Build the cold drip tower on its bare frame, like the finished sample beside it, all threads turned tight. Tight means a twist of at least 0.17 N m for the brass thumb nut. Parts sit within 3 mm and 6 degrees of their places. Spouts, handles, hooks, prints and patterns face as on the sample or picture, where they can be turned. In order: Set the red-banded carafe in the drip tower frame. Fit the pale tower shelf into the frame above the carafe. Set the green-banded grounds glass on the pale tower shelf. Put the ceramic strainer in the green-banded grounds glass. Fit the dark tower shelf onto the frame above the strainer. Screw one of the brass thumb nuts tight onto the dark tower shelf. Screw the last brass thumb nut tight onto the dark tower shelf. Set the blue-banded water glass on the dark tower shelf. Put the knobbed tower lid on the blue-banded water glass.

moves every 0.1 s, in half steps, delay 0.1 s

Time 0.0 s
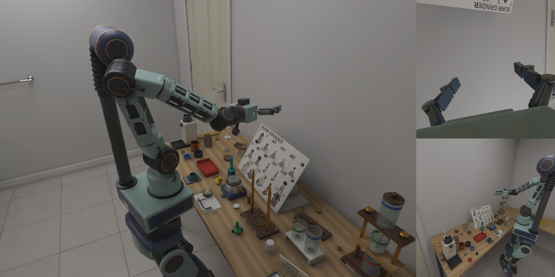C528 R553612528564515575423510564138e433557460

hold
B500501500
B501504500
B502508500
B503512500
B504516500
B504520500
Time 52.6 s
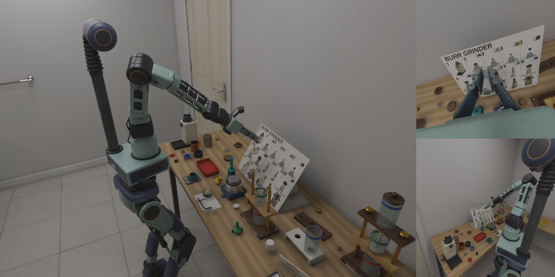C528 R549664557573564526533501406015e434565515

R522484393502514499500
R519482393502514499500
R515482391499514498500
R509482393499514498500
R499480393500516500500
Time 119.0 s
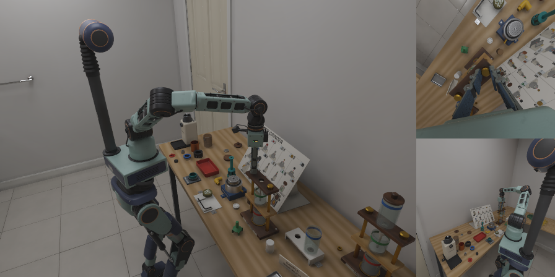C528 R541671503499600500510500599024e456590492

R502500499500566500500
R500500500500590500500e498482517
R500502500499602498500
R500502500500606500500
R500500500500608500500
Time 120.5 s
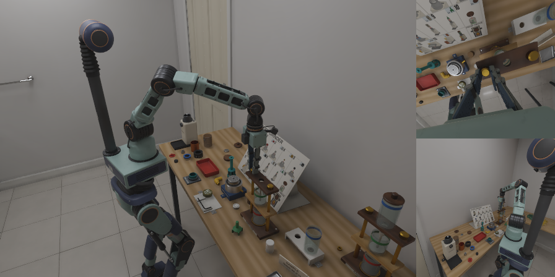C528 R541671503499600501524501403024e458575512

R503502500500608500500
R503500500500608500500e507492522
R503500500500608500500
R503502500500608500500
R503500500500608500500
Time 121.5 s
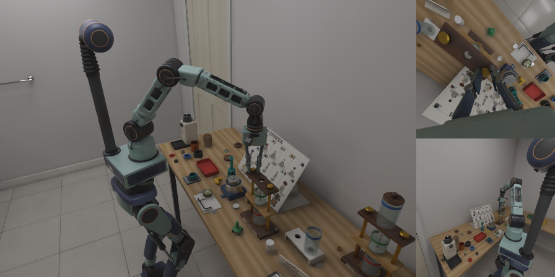C528 R541672504499600501403499526024e462572526

R503502500500606500500
R502500499500606500500
R502502499500608500500
R502500499500606500500
R502500499500594500500e507502515
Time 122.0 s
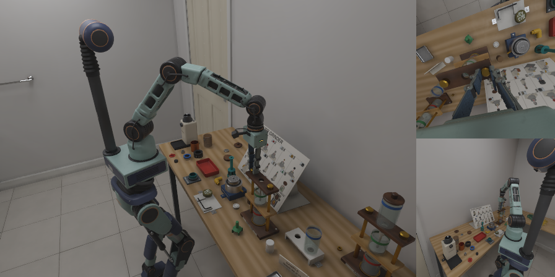C528 R541672504499600501472499596024e464571532

R503500500500578500500
R503500500500544500500
hold
R503500500500502500500
hold
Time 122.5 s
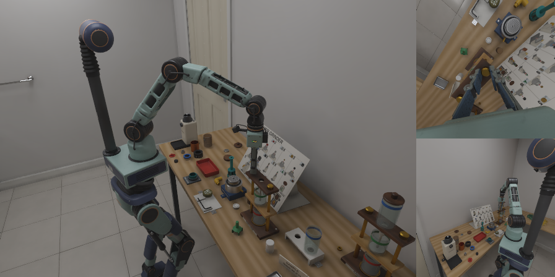C528 R541672503498600501518499598024e466572535

hold
R500500500500500500500
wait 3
R500500500500500500513
hold
hold
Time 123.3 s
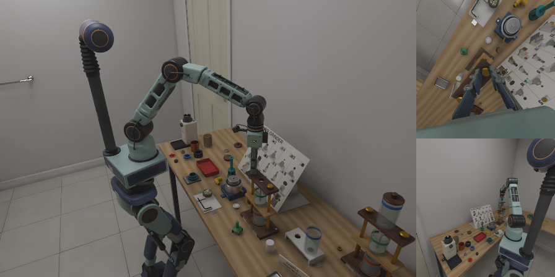C528 R541672504499600501519499598026e466571535

hold
R500500500500496500500
R500500500500472500500
R500500500500440500500
R500500500500414500500
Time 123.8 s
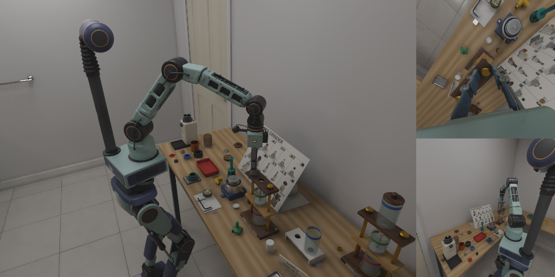C528 R541672504499600501510499599037e465571534

R500500500500398500500
R500500500502392499500
R500500500502390499500e489500473
R499500498500390500500
R500500500500392500500
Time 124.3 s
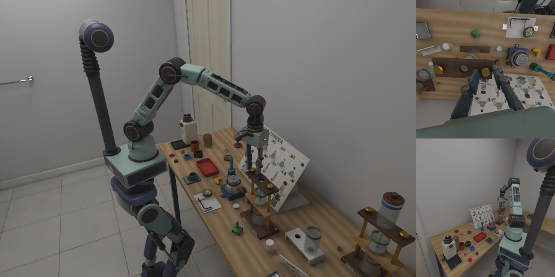C528 R541672504499600501426498567037e463571529

R501500502500392500500e492504476
R500500500500390500500
R499500498500390500500
R500500500500390500500
R500500500500390500500e494506472
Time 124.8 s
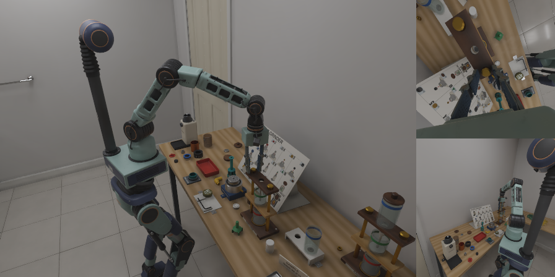C528 R541671503499600501405499469037e461572523

R500500500500390500500
R499500498500390500500
R498500501500390500500
R500502500501390502500e494512469
R500502500501388502500
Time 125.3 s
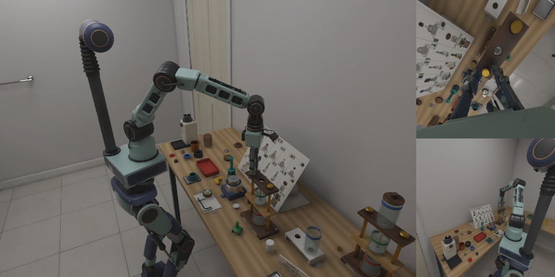C528 R541671504499600500489500401037e459574515

R502500499500390500500
R501500502499392498500e492512473
R500500500500390500500
R499500498500392500500
R500500500500392500500
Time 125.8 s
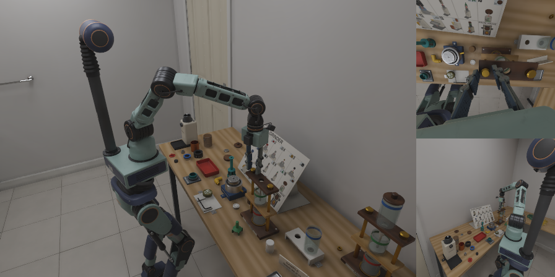C528 R541671503499600500575501434037e457577509

R498500501500390500500e495518466
R500500500500390500500
R500500497500390500500
R500500500500392500500
R501502502500390500500e497526470
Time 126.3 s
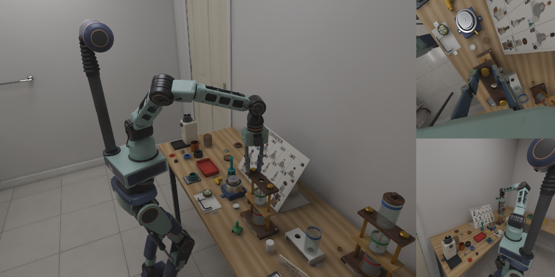C528 R541671503499600500595500531037e456582501

R500502500500390500500
R500500500500392500500
R498500501500402500500
R500500500500416500476e500524477
R500500500500446500500
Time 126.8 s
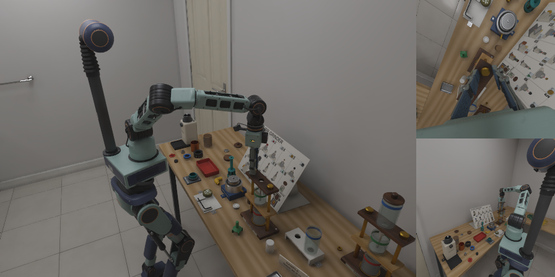C528 R541671503500600500517500599037e455589493

hold
hold
R500500500
hold
hold
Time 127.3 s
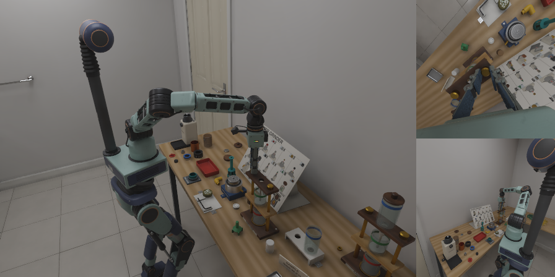C528 R541671503500600500501500600024e455590492

hold
R500500500500532500500
R500500500500568500500
R500500500500590500500
R500500500500602500500e503478523
R500500500500608500500
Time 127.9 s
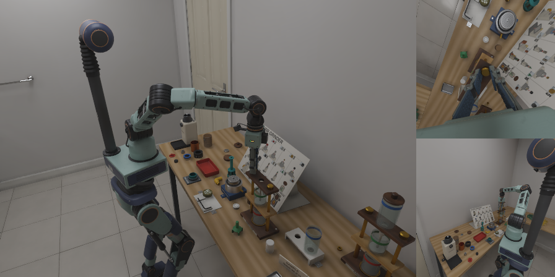C528 R541671503500600500543500590024e455586495

R501500502500608500500
R501500502500610500500
R501500502500610500500e504482525
R501500502500610500500
R501500502500610500500
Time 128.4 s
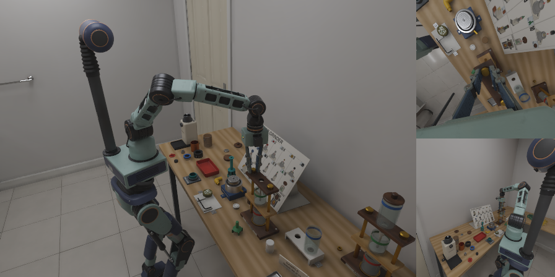C528 R541671503499600500600501508024e456581503

R501500502500608500500
R502500503500610500500
R504500502500610500500e507490525
R504500502500610500500
R504500502500610500500
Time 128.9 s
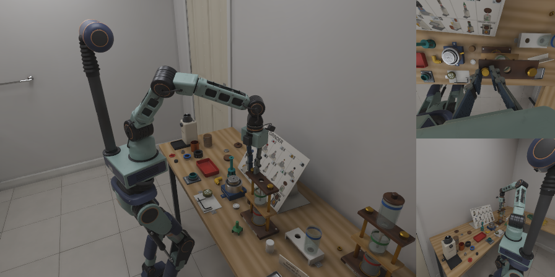C528 R541671503499600500557501418024e458576511

R504500502500610500500
R503500500500610500500e507492522
R504500499499610498500
R504500499499608498500
R504500499500608500500
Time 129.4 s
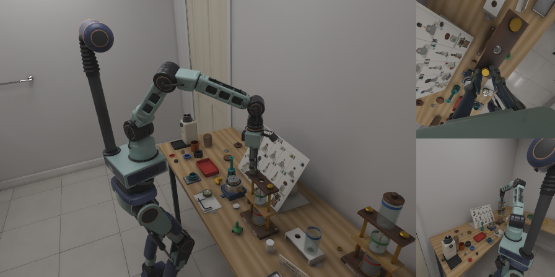C528 R541672504499600501457500410024e460573518

R504500499500610500500e507496520
R504500499497610500500
R503500498497610500500
R502500499500610500500
R502500499500610500500e506498518
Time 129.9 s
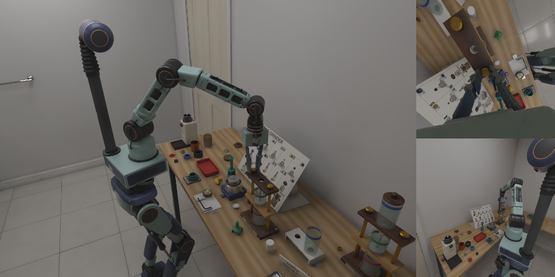C528 R541672504499600501400499492024e462572525

R502500499498608501500
R502500499498610501500
R502500499500610500500
R502500499500610500500
R500500500500606500500e506500518
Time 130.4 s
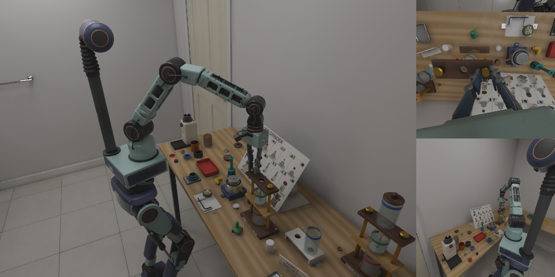C528 R541672504499600501444498583024e464571531

R500500500498596501500
R500500500500580500500
R500500500500546500500
hold
hold
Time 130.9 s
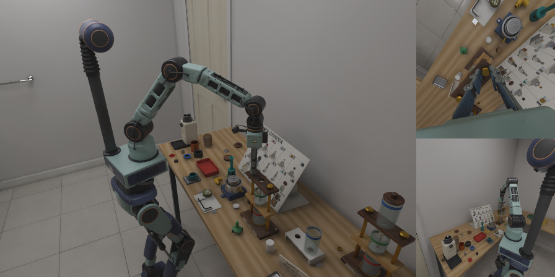C528 R541672503499600501518499598024e465571535

hold
R500500500500500500513
hold
hold
hold
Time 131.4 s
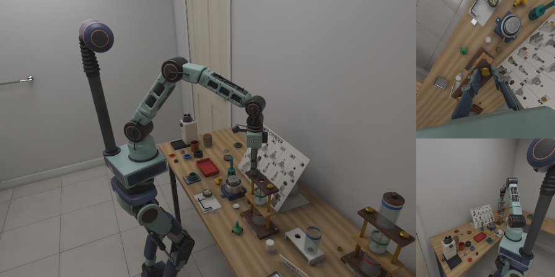C528 R541672504499600501519499598037e465571535

R500500500500482500500
R500500500500452500500
R500500500500422500500
R500500500500402500500e492500476
R500500500500394500500
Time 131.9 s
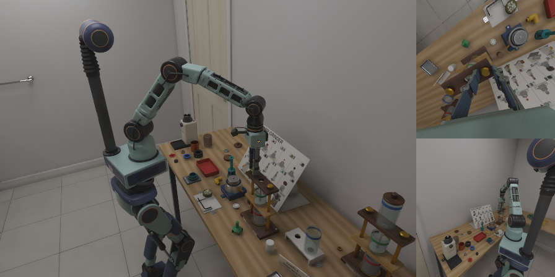C528 R541672504499600501475499597037e465571534

R500500500500390500500
R500500500500390500500
R500500500500390500500e492502473
R500500500500390500500
R499500498500392500500
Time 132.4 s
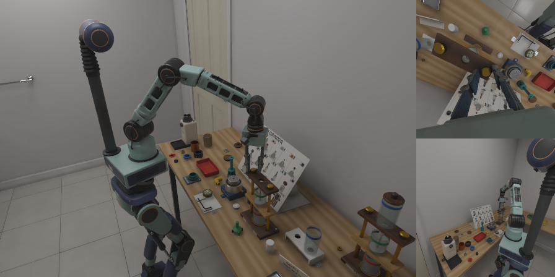C528 R541672504499600501404499527037e463572527

R500502500500390500500
R500502500500392500500e492506473
R500500500500390500500
R500500500500392500500
R501500502500392500500
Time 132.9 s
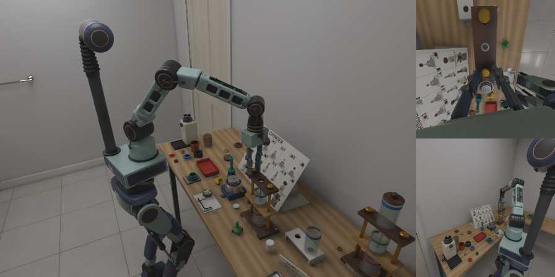C528 R541672503499600500428500430037e461573521

R500500500500390500500e494510472
R499500498500390500500
R499500498500390500500
R501500502500390500500
R500500500500390500500e494514469
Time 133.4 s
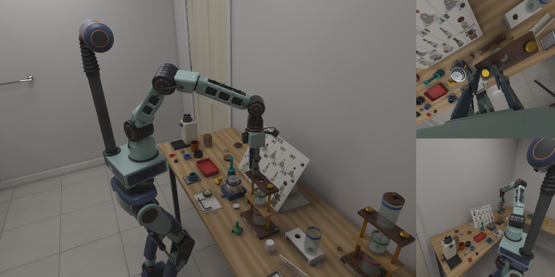C528 R541672504499600500524501403037e459575514

R500500500500390500500
R500500500500390500500
R498500501500392500500e496516468
R500500500500390500500
R499502498500390500500
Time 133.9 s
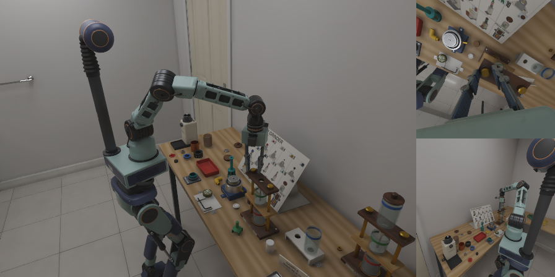C528 R541671503499600501599501483037e456579504

R501502502500392500500
R500500500500390500500e497524470
R500500500500390500500
R499500498500390500500
R500500500500392500500e498526471
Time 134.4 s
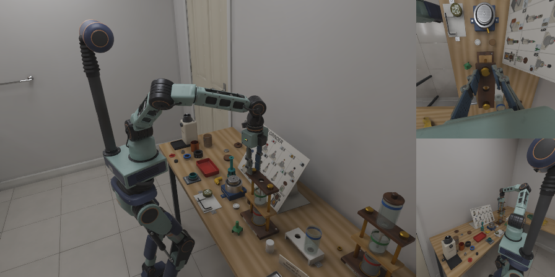C528 R541671503499600501571500570037e456584498

R500500500500400500500
R500502500500410500500
R500500500500436500476
R500500500500472500500
R500500500500494500500
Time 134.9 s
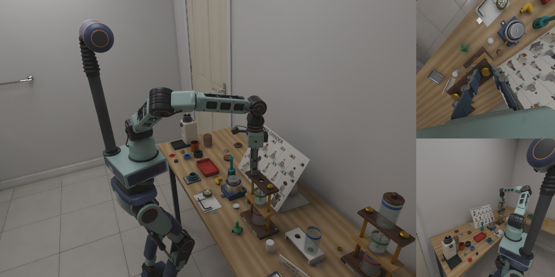C528 R541671503500600501502499600030e455590492

hold
hold
hold
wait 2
R500500500500534500500
R500500500500568500500e501486512
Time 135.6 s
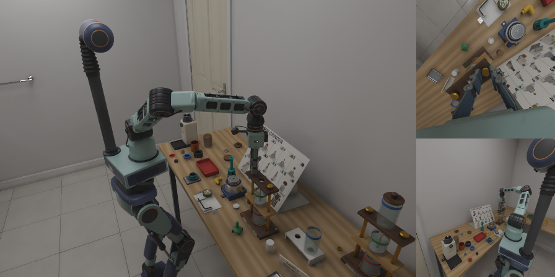C528 R541671503500600501501499600024e455590492

R500500500500590500500
R500500500500602500500
R501500502500610500500
R501500502500610500500e504480525
R501500502500610500500
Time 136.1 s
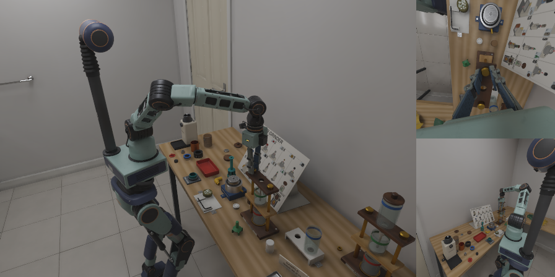C528 R541671503500600501583500556024e456583499

R501500502500608500500
R501500502500610500500
R501500502500610500500e506484528
R501500502500610500500
R503500500500610500500
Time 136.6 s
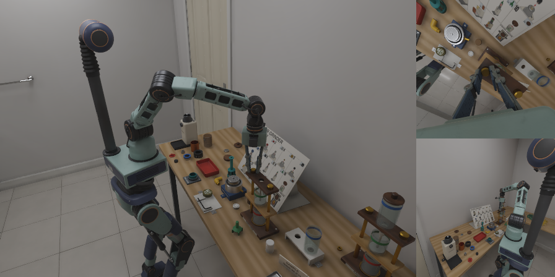C528 R541672503500600501594501467024e457578506

R504500502500610500500
R504500502500610500500e509490526
R504500502500608500500
R503500500500610500500
R503500500500612500500
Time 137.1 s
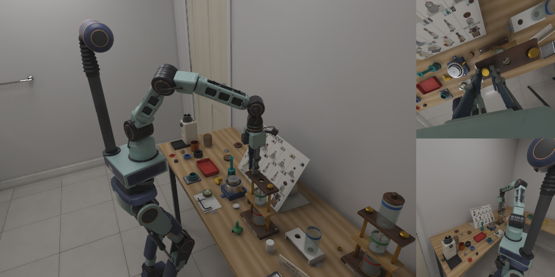C528 R541672503499600500519501402024e458575514

R504500499500610500500e509496521
R504500499500608500500
R504500499500610500500
R503500500499612498500
R503500500499610498500e506494521
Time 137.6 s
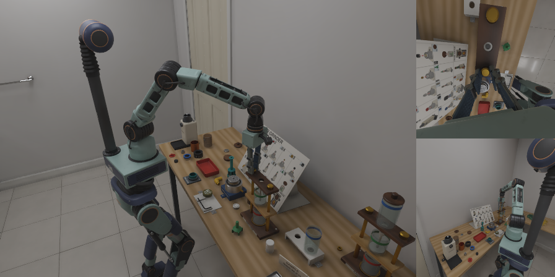C528 R541672504498600501417499444024e461572522

R503500500500608500500
R502500499500608500500
R502500499498610501500
R502500499498610501500
R502500499500610500500e506498518
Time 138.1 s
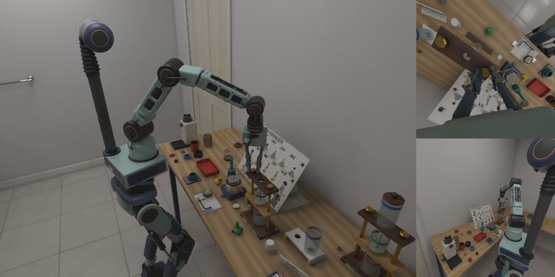C528 R541672504499600501406498534024e463572527

R502500499500610500500
R502500499498608501500
R500500500498606501500
R500500500500596500500
R500500500500578500500e503500510
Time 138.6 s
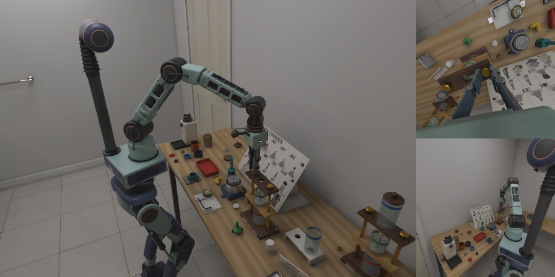C528 R541672504499600501482499598024e465571533

R500500500500546500500
R500500500500476500500
hold
hold
hold
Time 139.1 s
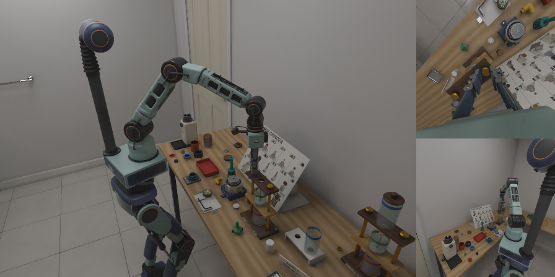C528 R541672504499600501502499600024e465571534

hold
R500500500500514500500
R500500500500526500500
R500500500500522500500
hold
hold
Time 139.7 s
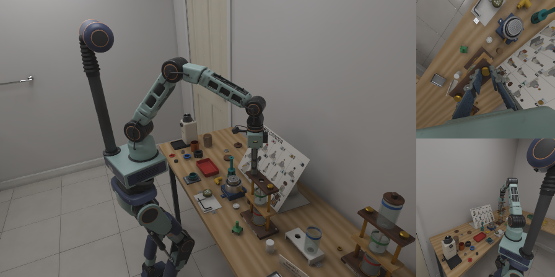C528 R541672503499600501513499599024e465571535

R498500501500502500512
hold
R500500500
hold
R500498500
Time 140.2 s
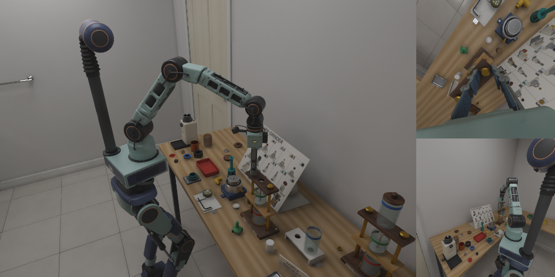C528 R541672504499600501514499599036e465571535

R500482500
R502464499
R504452495500492503500
R507452487500480507500
R517466472503462513500
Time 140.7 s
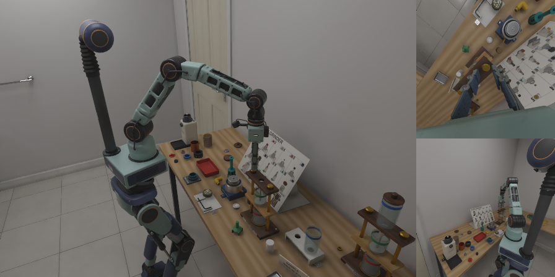C528 R542664503498600501510499600036e464571535

R525480461499444518500
R532492450494428522500
R536498445493418523500
R538502438490414523500
R537506436486414521534
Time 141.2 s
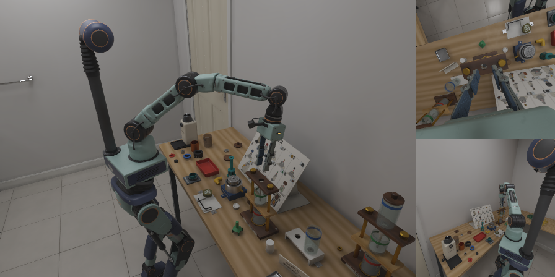C528 R550659490482598492450498587036e479585529

R539508440481412517500
R539508440478412514500
R539512440477414510500
R539518440476414505500
R541520441476412501500e458442502
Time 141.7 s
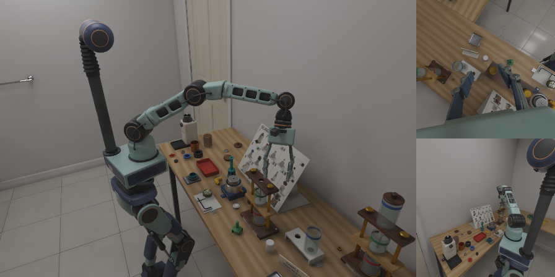C528 R561663471491590458401497516070e484592530

R539524440475412497500e450440490
R536530442477412493500e447448480
R535536443477412490500e446458466
R537542446479412486500
R538546451482414483500
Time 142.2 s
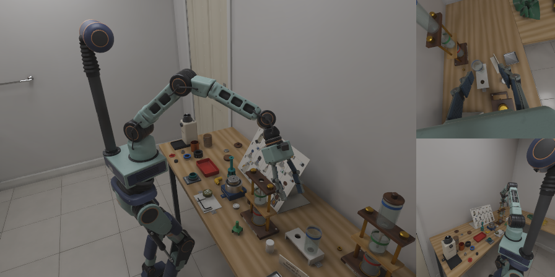C528 R570671457532580449417498445070e474582525

R538548461487422483500
R537546469490432480500
R537548476493440480500
R539548478494448482500e441608356
R540548480495454481500e444640367
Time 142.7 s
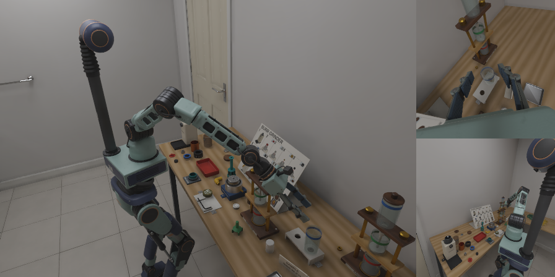C528 R582685447571566478472499404070e458598488

R533546485497462482500e454642397
R519538485500478487500e474604442
R512528496501490492500e489564473
R506514501
hold
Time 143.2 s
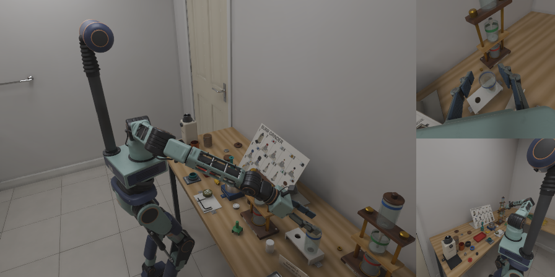C528 R587694444580559492491499400070e453620474

hold
hold
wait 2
R502500503
hold
hold
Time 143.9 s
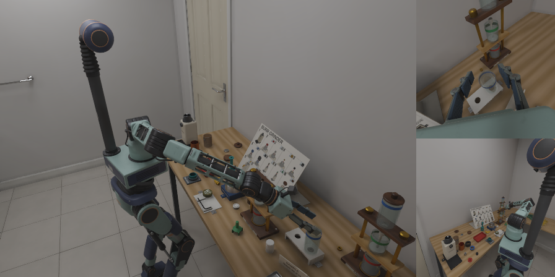C528 R587694444581559492490499400070e453621473

hold
R500514500
R501528502501500502500
R504544502
R507548502
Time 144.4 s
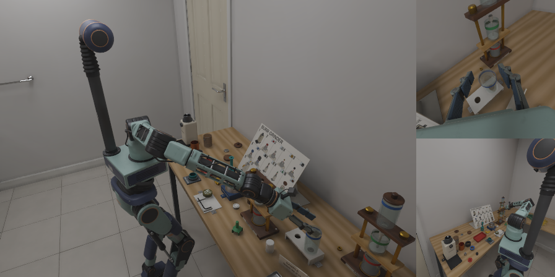C528 R588697445580559492490500400070e453623473

R507548502
R507538500
R506530498
R504520499
R502508499
